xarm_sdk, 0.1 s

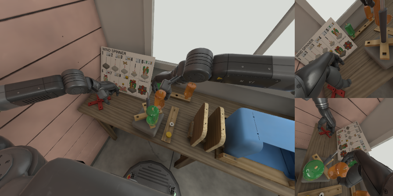R 414 54 1002, -1 1 -100, 59 81 0, 48, tips 15 14 124, 23 77 125, 6 77 125, -10 42 56, -22 42 51. L 385 306 923, 0 1 -100, -97 26 0, 35, tips 15 -12 124, 15 -81 125, 6 -44 74, -10 -40 66, -22 -39 59. Base. Head 16 48. Camera 91 23 1367, 60 18 -78, 27 -96 -1
right.set_servo_cartesian([414.1, 53.9, 1002.4, 180.0, -0.5, 144.1])
right.set_gripper_position(422)
right.move_thumb(14.6, 14.4, 124.1)
right.move_index(23.2, 77.0, 125.2)
right.move_middle(5.9, 77.2, 124.9)
right.move_ring(-10.0, 41.9, 56.3)
right.move_little(-21.8, 41.9, 51.1)
left.set_servo_cartesian([385.0, 305.5, 922.5, 180.0, 0.3, -105.2])
left.set_gripper_position(312)
left.move_thumb(15.0, -12.5, 124.5)
left.move_index(14.6, -81.4, 125.4)
left.move_middle(6.0, -43.8, 73.7)
left.move_ring(-9.9, -40.0, 65.8)
left.move_little(-21.6, -38.9, 59.0)
base.move(0.0, 0.0, 0.0)
head.move(15.6, 48.2)

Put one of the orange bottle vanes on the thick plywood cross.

right.set_servo_cartesian([415.7, 54.0, 998.5, 181.1, -0.7, 144.1])
right.set_gripper_position(290)
right.move_thumb(15.4, 29.2, 122.1)
right.move_index(22.6, 70.6, 124.3)
right.move_middle(5.7, 70.1, 123.3)
right.move_ring(-10.5, 41.5, 56.8)
right.move_little(-21.5, 41.9, 51.1)
left.set_servo_cartesian([385.1, 305.6, 922.4, 180.0, 0.3, -105.1])
left.move_thumb(14.9, -12.6, 124.5)
left.move_index(14.7, -81.6, 125.4)
left.move_middle(6.0, -43.9, 73.8)
left.move_ring(-9.9, -40.0, 65.0)
left.move_little(-21.4, -39.0, 59.1)
base.move(0.1, 0.0, 0.0)
